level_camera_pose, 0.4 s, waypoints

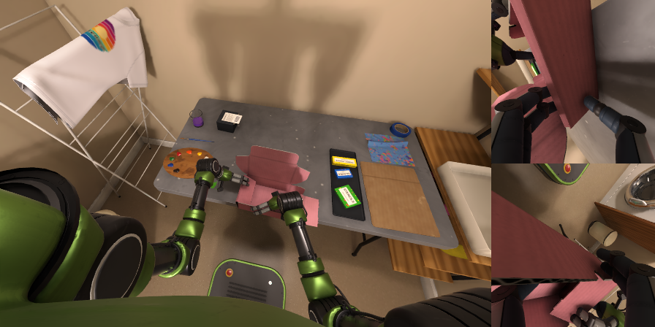R 72 855 319, -63 78 8, -67 -48 -56, 65, tips 0 -37 143, 12 42 146, -12 49 146. L -10 834 444, 82 56 -4, -49 75 44, 36, tips 0 25 144, 12 -33 146, -12 -24 147. Base. Camera 1650, 0 83 56, 100 0 0
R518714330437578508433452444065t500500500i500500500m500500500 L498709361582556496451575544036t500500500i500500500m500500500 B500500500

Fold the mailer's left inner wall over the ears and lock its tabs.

R517717328436577505433448446072t500491502m500495500 L500712359560580500424556532033t500500501m500504499
